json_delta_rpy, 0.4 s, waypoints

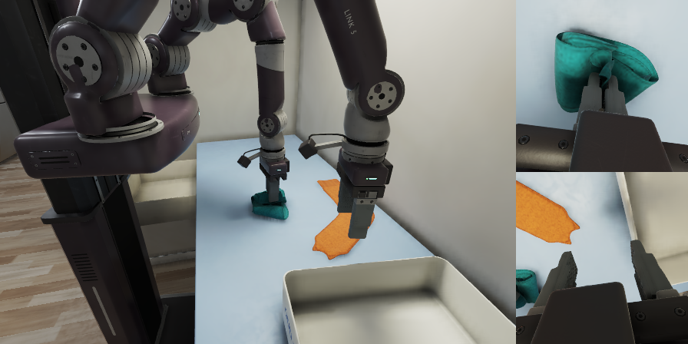R 454 -261 954, 0 0 -100, -12 -99 0, 64. L 346 11 843, 0 0 -100, 21 -98 0, 7. Base. Camera 257 -622 1236, 7 90 -44, 100 -9 -2

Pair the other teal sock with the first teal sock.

{"right": {"position": {"x": -0.7, "y": 0.3, "z": 0.2}}, "left": {"position": {"x": 6.5, "y": -31.7, "z": -9.2}, "rotation": {"roll": -0.2, "pitch": 0.0, "yaw": -0.5}, "grip": 0.24}}
